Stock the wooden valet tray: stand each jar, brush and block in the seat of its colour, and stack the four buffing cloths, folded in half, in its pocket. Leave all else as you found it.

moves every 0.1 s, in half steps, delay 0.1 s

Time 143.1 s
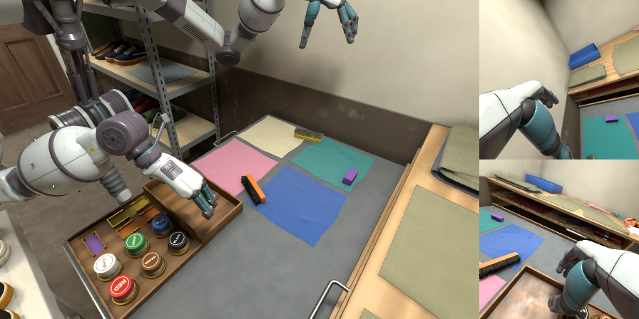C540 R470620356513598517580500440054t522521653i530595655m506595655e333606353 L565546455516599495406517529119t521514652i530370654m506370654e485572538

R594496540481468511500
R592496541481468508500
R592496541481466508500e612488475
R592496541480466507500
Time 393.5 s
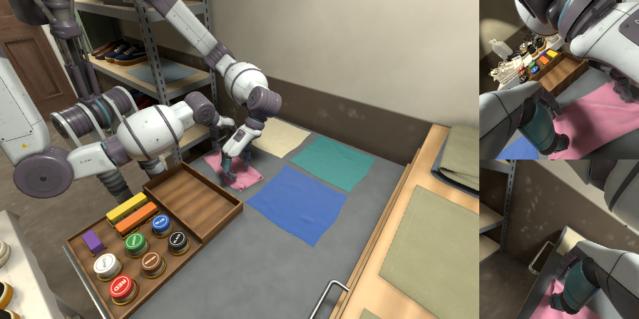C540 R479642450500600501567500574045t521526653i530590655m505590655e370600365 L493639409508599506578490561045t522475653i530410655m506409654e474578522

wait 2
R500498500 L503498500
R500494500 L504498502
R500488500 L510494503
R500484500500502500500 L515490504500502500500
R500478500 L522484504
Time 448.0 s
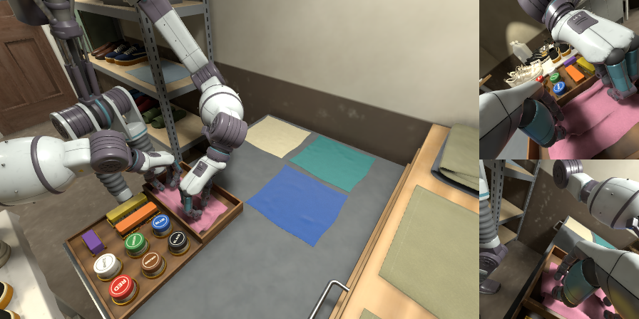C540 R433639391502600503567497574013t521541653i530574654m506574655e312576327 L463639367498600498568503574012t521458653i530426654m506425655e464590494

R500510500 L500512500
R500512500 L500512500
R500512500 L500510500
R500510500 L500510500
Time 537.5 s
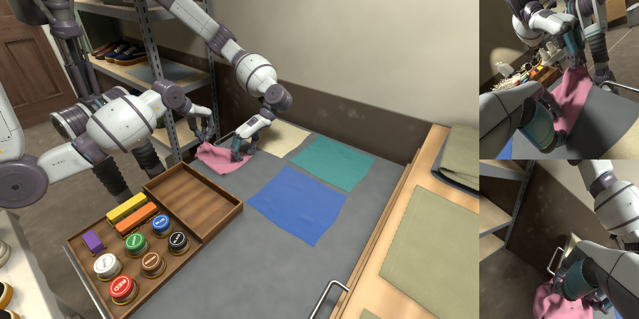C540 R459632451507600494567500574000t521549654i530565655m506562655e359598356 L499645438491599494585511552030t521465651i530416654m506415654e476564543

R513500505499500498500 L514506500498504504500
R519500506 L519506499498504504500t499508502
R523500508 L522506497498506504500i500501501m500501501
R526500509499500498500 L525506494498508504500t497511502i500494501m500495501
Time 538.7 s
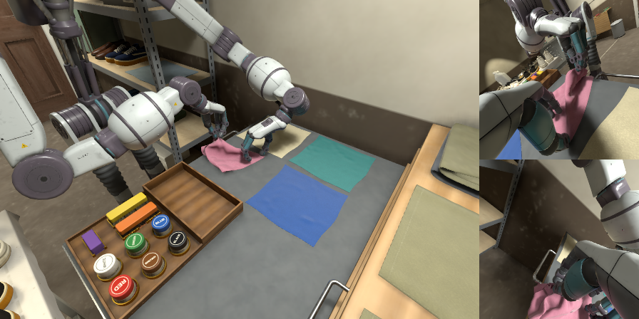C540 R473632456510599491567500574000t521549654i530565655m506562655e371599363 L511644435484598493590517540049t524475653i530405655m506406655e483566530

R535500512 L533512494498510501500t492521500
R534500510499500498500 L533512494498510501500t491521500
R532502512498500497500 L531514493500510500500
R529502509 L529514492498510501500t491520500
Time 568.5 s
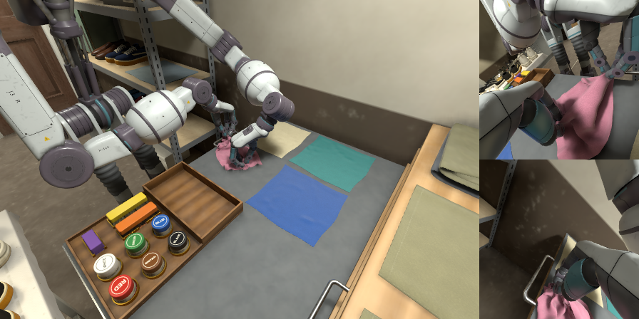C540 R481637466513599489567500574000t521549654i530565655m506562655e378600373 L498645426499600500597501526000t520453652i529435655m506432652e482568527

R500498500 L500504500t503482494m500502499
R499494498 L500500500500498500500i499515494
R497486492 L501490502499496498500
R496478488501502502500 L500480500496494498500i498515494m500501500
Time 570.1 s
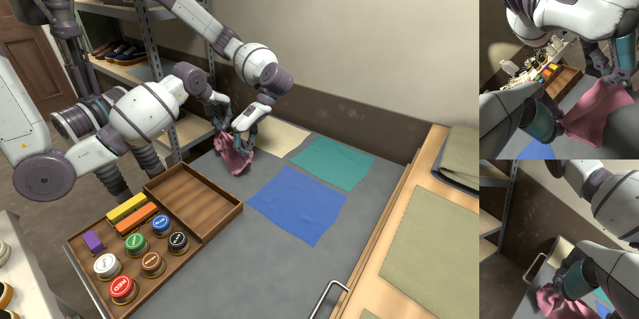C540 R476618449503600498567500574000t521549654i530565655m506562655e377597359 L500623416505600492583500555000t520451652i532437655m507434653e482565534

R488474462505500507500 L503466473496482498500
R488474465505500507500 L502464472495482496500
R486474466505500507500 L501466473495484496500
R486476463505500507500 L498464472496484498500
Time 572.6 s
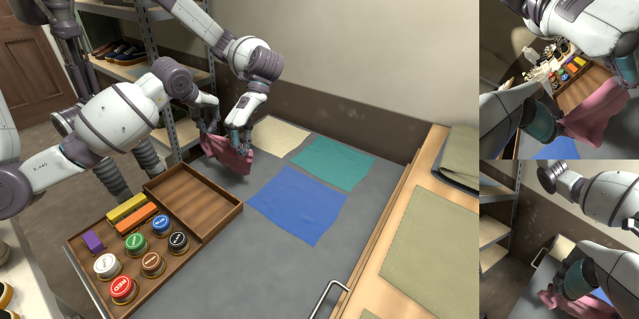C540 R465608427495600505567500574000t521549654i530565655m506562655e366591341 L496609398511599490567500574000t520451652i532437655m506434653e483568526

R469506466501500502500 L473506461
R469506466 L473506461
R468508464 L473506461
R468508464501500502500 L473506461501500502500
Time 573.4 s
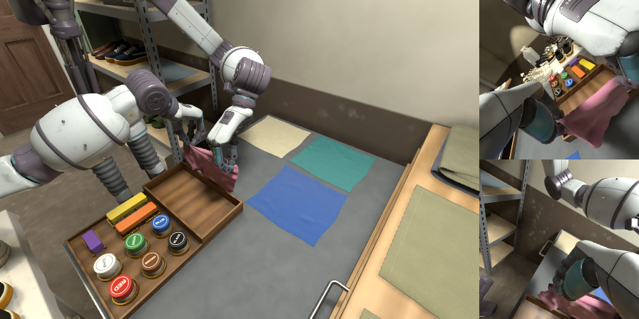C540 R453611413493600506567500574000t521548654i530565655m506562655e349585329 L485612383510599491567500574000t520451652i533437655m506434653e481575512

R469510470501500502500 L473510468
R473508475 L478508472
R481506484 L486506480
R489506491 L491504487
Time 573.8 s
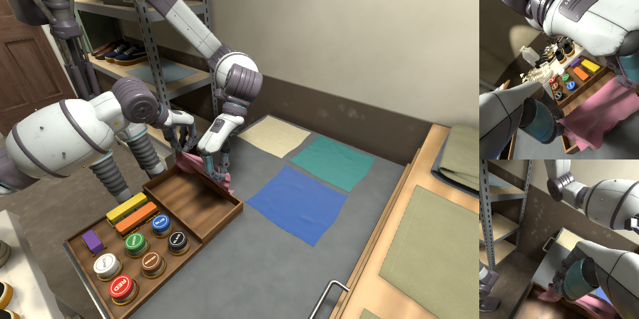C540 R447612406493600507567500574000t521548654i530565655m506562655e341581324 L479614376510599491567500574000t520451652i533437655m506434653e480577506

hold
R497502500
L503500500
hold
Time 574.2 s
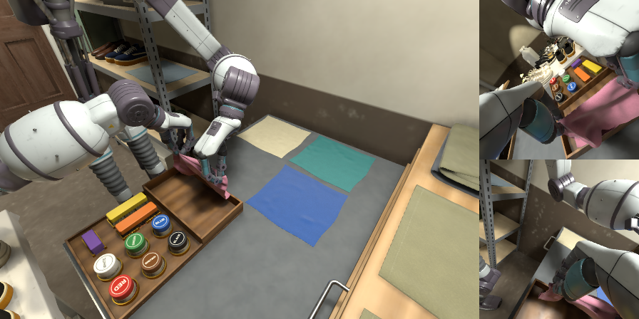C540 R446613405493600507567500574000t521548654i530565655m506562655e339580323 L478614375510599491567500574000t520451652i533437655m506434653e479578505

hold
R498502501 L502502499
R497504500 L500504497
R497506495 L498508497
R494508492 L495510496
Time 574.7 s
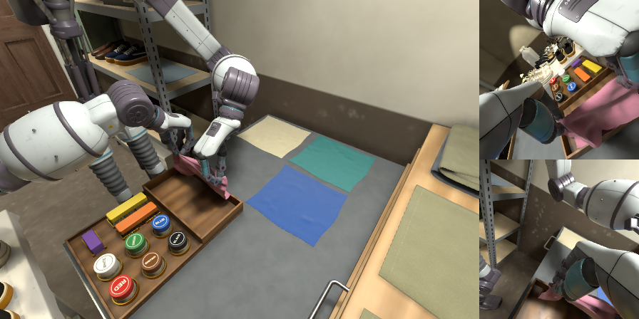C540 R446613405493600507567500574000t521548654i530565655m506562655e339580323 L477614374510599491567500574000t520451652i533437655m506434653e479578505

R495510489 L493514493501500502500
R494514487 L490516490
R492514486497500500500 L490518490
R492514486 L489520491501500502500
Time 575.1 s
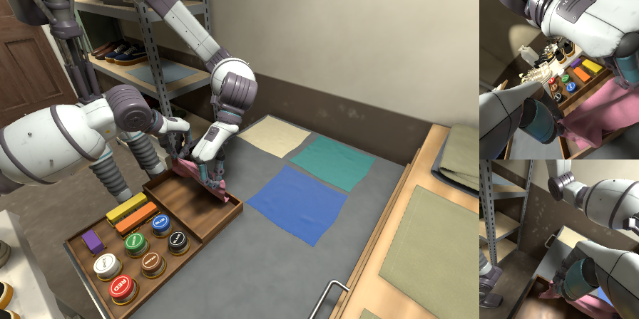C540 R444616402493600507567500574000t521549654i530565655m506562655e337578321 L476617373509599491567500574000t520451652i533437655m506434653e478579503

R491514487498500497500 L490520492
R490516490 L490518490501500502500
R490516490 L491516491
R493512493 L491512491
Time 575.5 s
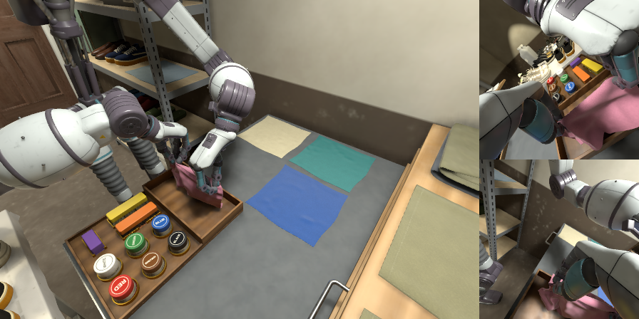C540 R443618400494600505567500574000t521549654i530565655m506562655e333577320 L474621371508599492567500574000t520451652i533437655m506434653e477580502

R495508493499500498500 L497510495
R498504497 L498506497501500502500
R499502498
hold
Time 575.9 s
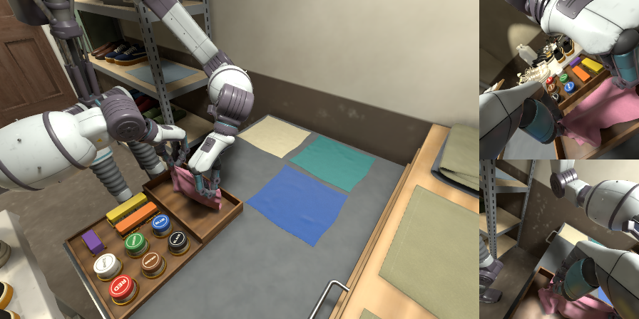C540 R442620399495600505567500574000t521549654i530565655m506562655e331576320 L472623370508599493567500574000t520451652i533437655m506434653e476581500

hold
hold
hold
hold
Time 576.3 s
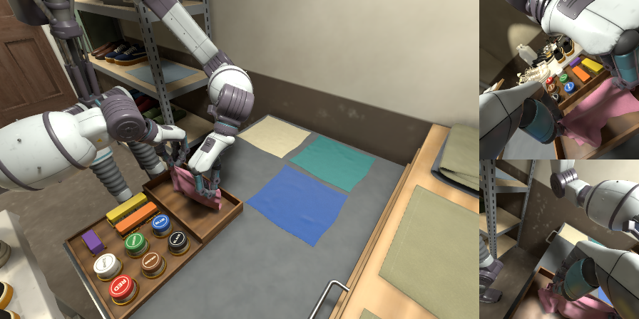C540 R442620399495600505567500574000t521549654i530565655m506562655e331576320 L473623370508599493567500574000t520451652i533437655m506434653e476581500

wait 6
R501502502
R502502503501500502500 L503502500
R505502507503500505500 L505504504
R507504507505500507500 L506504505
R510506508505500507500 L507506507
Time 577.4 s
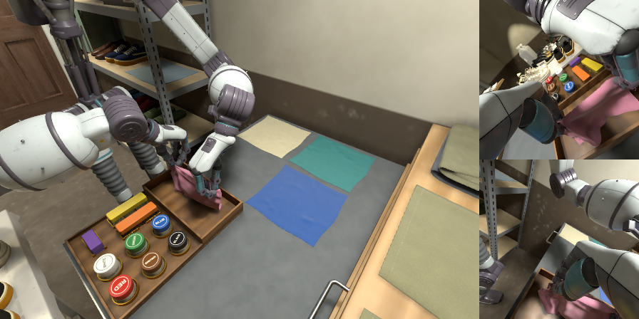C540 R442620400493600506567500574000t521549654i530565655m506562655e332577320 L473623370508599493567500574000t520451652i533437655m506434653e476581500

R511506509506500505500 L507506507501500502500
R511504512507502507500e516514516 L509508509
R511506512507502507500 L510506508
R511506512506500508500 L509506509
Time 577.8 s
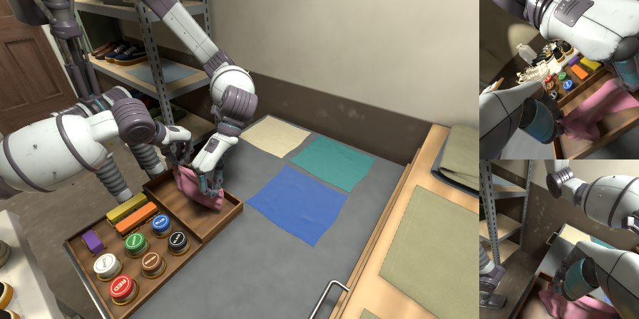C540 R444621402488599511568500574000t521549654i530565655m506562655e335579322 L475625372507600493567500574000t520451652i533437655m506434653e476581502

R510504510505500507500 L507506507503498500500
R506502508
R502502503503500500500 L504502502
hold
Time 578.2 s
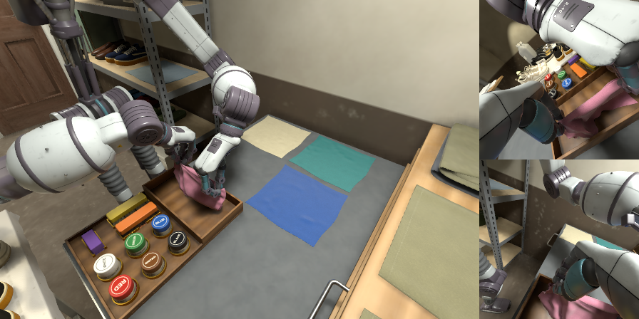C540 R446622404485598513568501574000t521549654i530565655m506562655e339580324 L476626373507600494567500574000t520451652i533437655m506434653e476581503

hold
hold
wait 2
R500502500 L499502498
R499504498 L498504497
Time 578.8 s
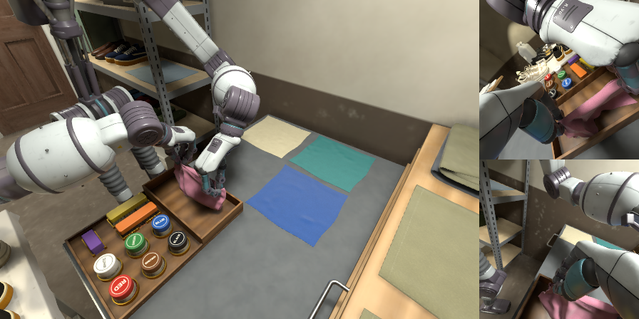C540 R446622404485598514567500574000t521549654i530565655m506562655e338580324 L476626373507600494567500574000t520451652i533437655m506434653e477580503

R495508496 L497506495
R493510493497500500500 L495506493
R490512492 L494510492501502502500
R489514491498500497500 L493512490
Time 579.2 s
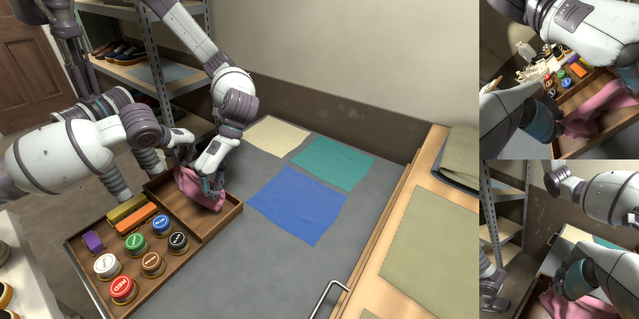C540 R445624403485598513567500574000t521549654i530565655m506562655e337580324 L475627372507600495567500574000t520451652i533437655m506434653e476581502

R488516489498500497500 L492514489500500503500
R489514488496500498500 L490512490
R489514491 L491514491
R489514491496500498500 L493512490500500503500
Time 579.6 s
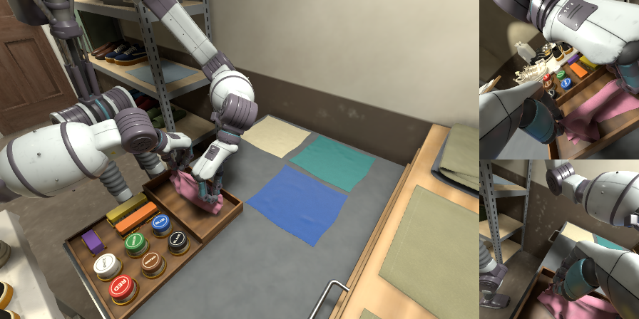C540 R443627400487599511567501574000t521549654i530565655m506562655e334579323 L473629370505600495567501574000t520451652i533437655m506434653e475582500

R488514489496500498500 L492514489
R489514488496500498500 L492512489500500503500
R489514488497500500500 L490514490
R488514489496500501500 L490514490500500503500
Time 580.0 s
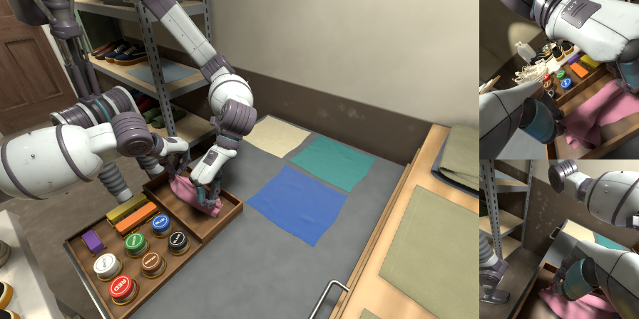C540 R441630398488599509567502574000t521549654i530565655m506562655e331578322 L472632368503600494567502574000t520451652i533437655m506434653e474583498

R489512491 L491512491
R490510492497500500500 L495508493
R494508495497500500500 L497506495498500501500
R495504496 L498504497
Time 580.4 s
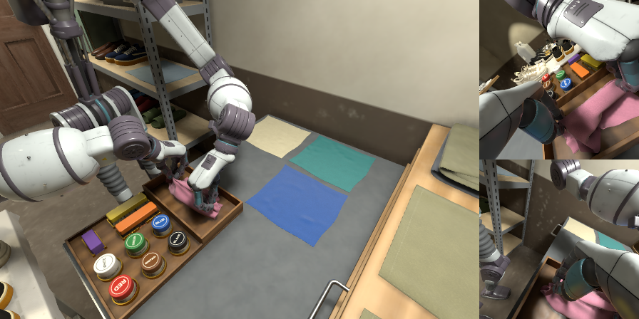C540 R439632396488599506567503574000t521549654i530565655m506562655e329577321 L470634367502600494567503574000t520451652i533437655m506434653e473584496

hold
R500500500
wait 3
R497502500 L499500498
R496502498497500500500 L499502498
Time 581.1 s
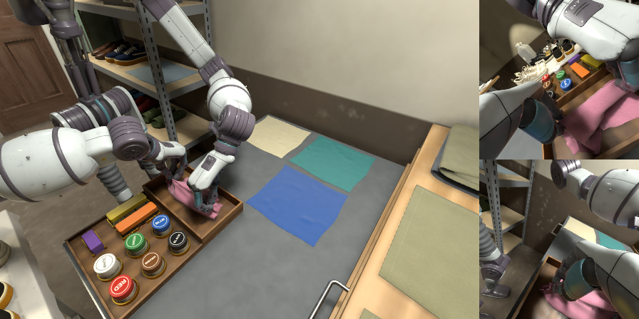C540 R438632396488599506567504574000t521549654i530565655m506562655e329576321 L470635366502600494567504574000t520451652i533437655m506434653e472584496

R494506495 L498504497
R493508493496498501500 L497506495500500503500
R490510490 L494508492498502504500
R489510488494500502500 L493510490498502504500
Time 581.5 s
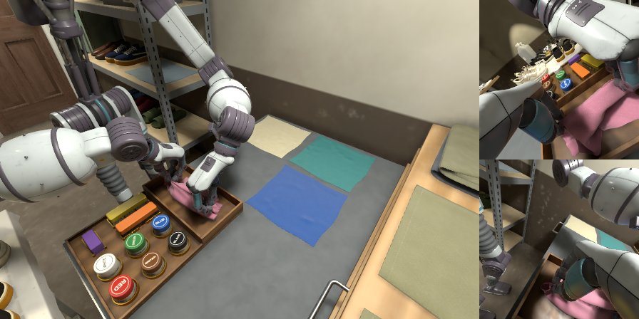C540 R437634395488599503567506574000t521549654i530565655m506562655e328576321 L469635366501600493567505574000t520451652i533437655m506434653e472585496

R486512488494500502500 L493510490498500504500
R486512488494500502500 L491512491498500504500
R486512488494500502500 L493512493498500504500
R486512488492500503500 L493512493498500504500
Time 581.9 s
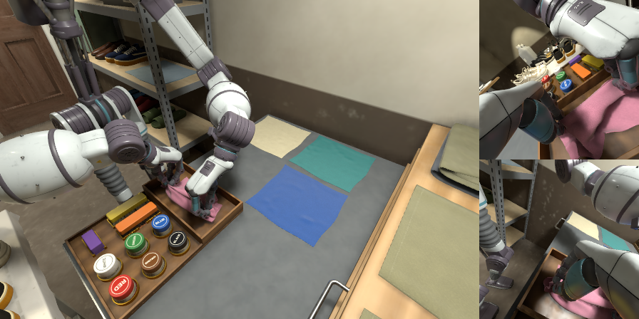C540 R435636392487599500567509574000t521549654i530565655m506562655e326575320 L467638364498600492567508573000t520451652i533437655m506434653e471586494

R489512488492498503500 L494510492498500504500
R490512490492498503500 L494512492498500504500
R490512490491500501500 L494510492498500504500
R490510492491500501500 L494508495498500504500
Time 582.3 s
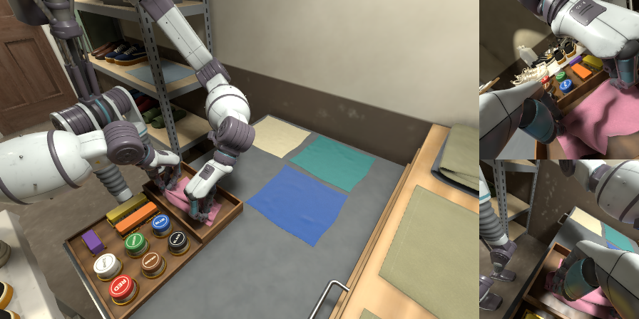C540 R433638389485599494566514574000t521549654i530565655m506562655e326574319 L466640362495599490567510573000t520451652i533437655m506434653e469587493

R494506495494500502500 L497504495
R498504497 L499504498
R499502498
hold
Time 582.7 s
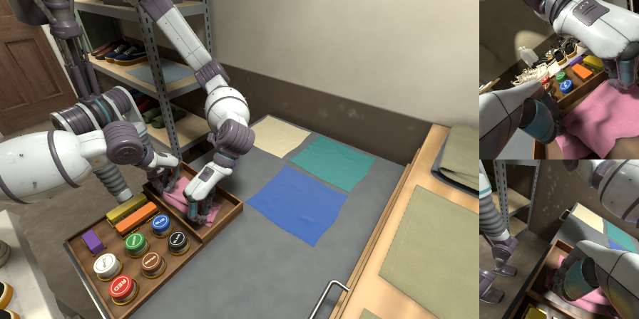C540 R431640388485598491566517573000t521549654i530565655m506562655e325574319 L465641361494599490567512573000t520451652i533437655m506434653e468587493

hold
L500500500
hold
hold
hold
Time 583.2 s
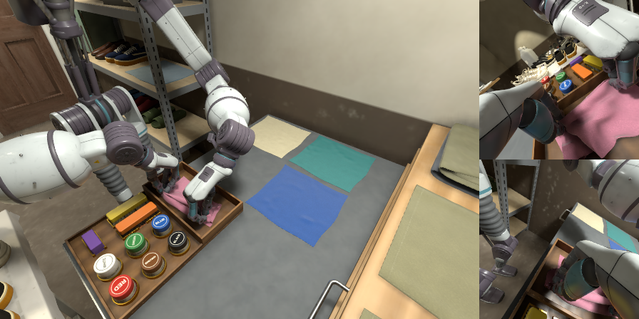C540 R431640388484598491566517573000t521549654i530565655m506562655e325574319 L465641361494599490567512573000t520451652i533437655m506434653e468587493

hold
Rt502519493i499487495 Lt504482494i496515494m500502499
R501500502t501511496i500494497m500499498 L501500502t503490497i497507497m500498500
Rt500497499i500510501m500512500 Lt503505500i498492499m499490501
R501500502t500488500i500512500m500518500 L504500502t503513501i500484500m500486502
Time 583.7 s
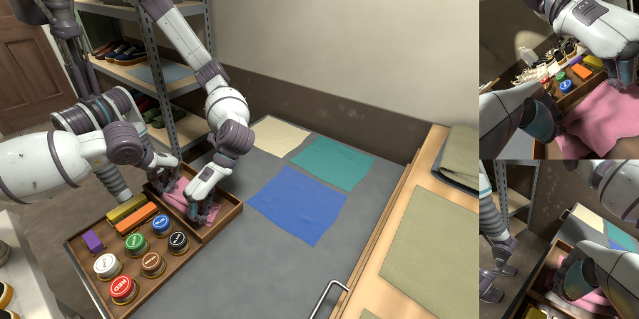C540 R431640388485598491566517573000t521548654i530566655m506563655e325574319 L465641361494599490567512573000t518451652i530436655m506434653e468587493

R501500502t500485500i500516500m500517500 Lt503516502i500483501m500488502
Ri500509499m500509500 L501500502i500488500m500494501
R501500502t500496500i500504499 Lt500504500i500496499
R500498500 L500498500i500500499
